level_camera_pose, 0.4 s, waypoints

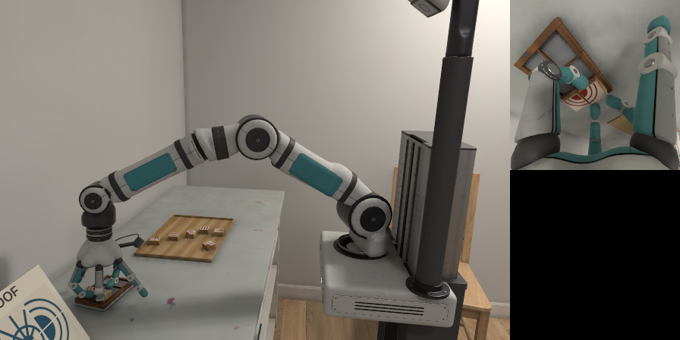R -381 534 846, -3 100 -6, -29 -7 -95, 38, tips 0 -29 133, 102 -33 139, 15 21 133, -15 21 133, -102 -33 139. Base. Camera 566, 0 24 97, 100 -1 0
R405633462497600494471493405038t500500500i500500500m500500500r500500500l500500500 B500500500

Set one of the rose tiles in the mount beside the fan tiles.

R405633461497600493471493405046t500498499i510497492m503504500r497504499l490497492
